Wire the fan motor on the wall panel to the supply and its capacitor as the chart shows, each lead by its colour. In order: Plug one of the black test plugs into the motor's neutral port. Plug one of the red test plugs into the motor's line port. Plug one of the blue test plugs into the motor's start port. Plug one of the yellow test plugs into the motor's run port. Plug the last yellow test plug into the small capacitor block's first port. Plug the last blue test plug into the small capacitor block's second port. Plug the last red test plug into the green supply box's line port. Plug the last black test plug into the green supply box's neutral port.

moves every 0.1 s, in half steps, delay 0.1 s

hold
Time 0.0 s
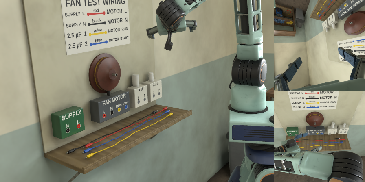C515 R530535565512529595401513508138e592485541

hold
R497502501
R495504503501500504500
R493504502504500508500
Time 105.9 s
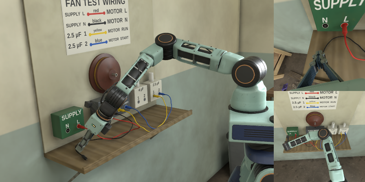C515 R433643548441578520533500594000e526552594

hold
hold
R499500498500494500500
R499498498502486499514
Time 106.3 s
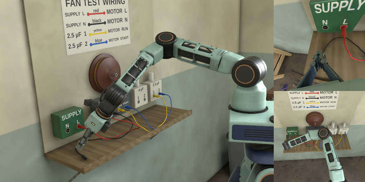C515 R433642548441578520533500595000e526551594

R502498499503476498507
R502498499505468496509
R502498499505464496500
R503500498502464496503e521498529
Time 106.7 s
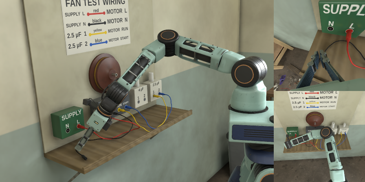C515 R433642548440579511513497599008e529549597

R503500498502464496500
R502498499504464495503
R502498499505464496500
R502498499505464496503
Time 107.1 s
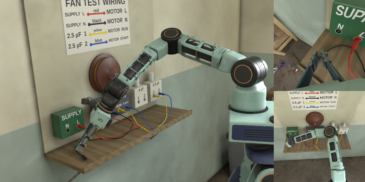C515 R433641548441581496486494599014e533548602

R503498498505464496500
R503500498504464495503e511510519
R503500498504462495500
R503498498502462496503
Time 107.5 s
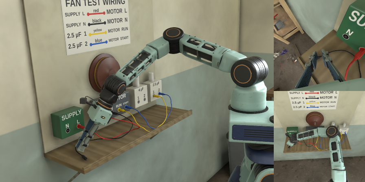C515 R434641547447583484459491591020e536548605

R505498496503464498500
R505500496505462496504
R503500498505462496500e501542514
R503498498505462496500
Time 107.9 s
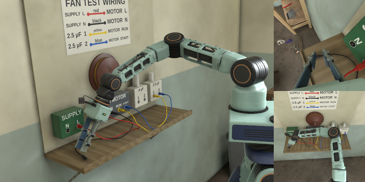C515 R435641547455585472435490576028e537553609

R503498498505464496500
R502500496503464498500
R502504496503464498500
R502504499505462496505e484540489
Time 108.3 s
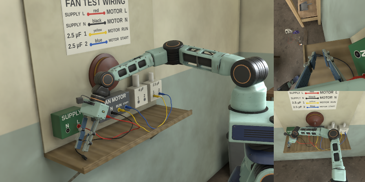C515 R435641546466587464417490555028e536561610

R502502499505462496500
R502504499505464496500
R502504499505464496497
R500506500505464496500
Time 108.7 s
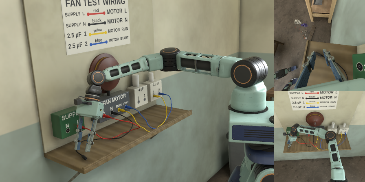C515 R436641546479589460405491529033e532568606

R500506500505466496500
R500502497505466496500
R502502499503474498500
R502502499502482499500
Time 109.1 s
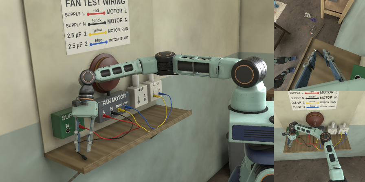C515 R436642546493591459400493503030e526571598

hold
hold
hold
R498506501502498499503
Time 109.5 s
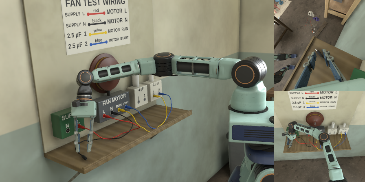C515 R436642546495591459400494498030e524572596

R497514502502496499503
R497524500503496500503
R498526497501498502495
R498522497
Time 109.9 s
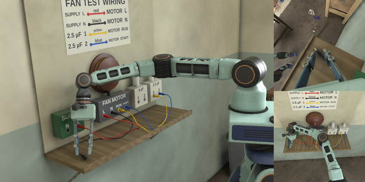C515 R436646546497592460400494495033e523573594

R499516498500500500500
R502508499
hold
hold
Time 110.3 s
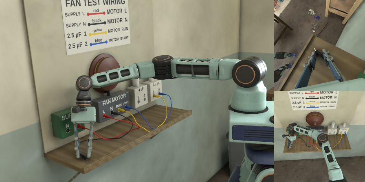C515 R436648546496592460400494495028e523575593

R499506498500500500472
hold
hold
hold
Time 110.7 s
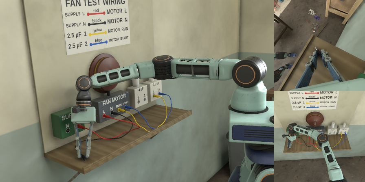C515 R435649546496592460400494495013e522575593

hold
hold
hold
hold
R503488498e501498504
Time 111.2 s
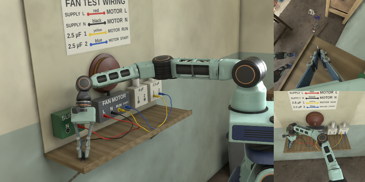C515 R435649546496592460400494495011e523575593

R505472496e502490506
R505458496500510500500e509474516
R504456499500522500500e513470525
R501466502499530498500e521472529
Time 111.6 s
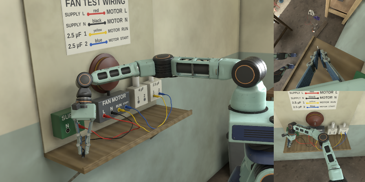C515 R436644545495592460400494498011e524572595

R498480504499534498500e520482527
R495488504497536500500e519482526
R497488502497536500500e519476523
R498486504500536500500e520472520
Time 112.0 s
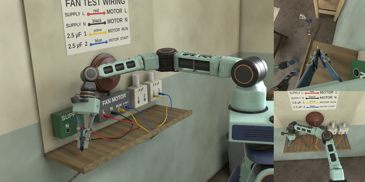C515 R436638545486591462403494523011e528567601

R498488504500536500500e517474517
R498488504500536500500
R498488504497538500500
R496488505499536498500
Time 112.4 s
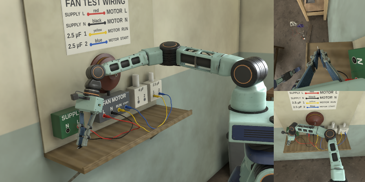C515 R435635546475591467413494549011e532560605

R496488505500536500500
R497488502500536500500e509466498
R498486504498536501500e508468497
R498488504499536498500e506466491
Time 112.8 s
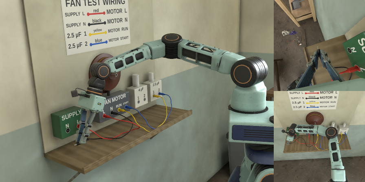C515 R435633547467591474430495571011e534553605

R498488504499538498500
R498488504500536500500
R498486504500536500500
R498488504500536500500
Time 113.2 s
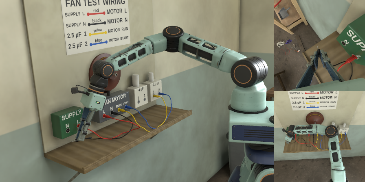C515 R434630548461591483453496588011e535544602

R498488504500536500500e498470477
R498488504500538500500e498474477
R499488506499538498500
R498490504499536498500
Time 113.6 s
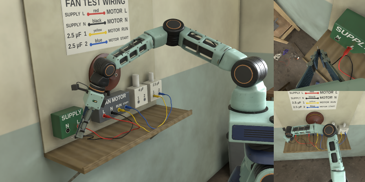C515 R434627549458590494479497598011e534537597

R496490508500536500500
R494494509500536500500
R493496510498536501500
R493498510498536501500e488496474
